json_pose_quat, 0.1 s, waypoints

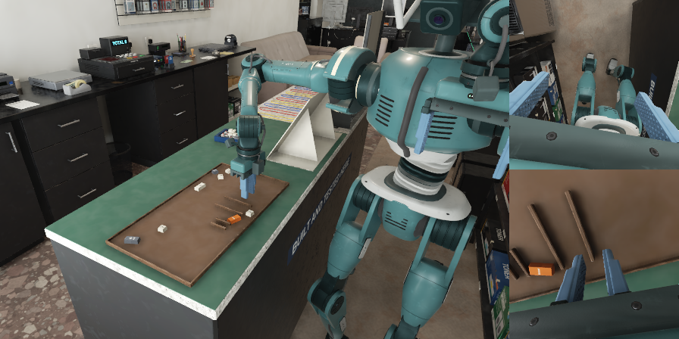R 306 -351 903, 0 0 -100, -99 -16 0, 24. L 320 148 1202, 0 0 -100, 0 -100 0, 110. Base. Camera 911 250 1440, -64 -61 -48, -70 72 2
{"right": {"position": [0.306, -0.351, 0.903], "rotation": [0.002, 0.763, -0.646, 0.000], "gripper": 0.024}, "left": {"position": [0.320, 0.148, 1.202], "rotation": [0.000, 1.000, 0.000, 0.000], "gripper": 0.110}, "base": [0.000, 0.000, 0.000]}

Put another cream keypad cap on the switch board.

{"right": {"position": [0.337, -0.308, 0.888], "rotation": [0.001, 0.757, -0.653, 0.000]}}
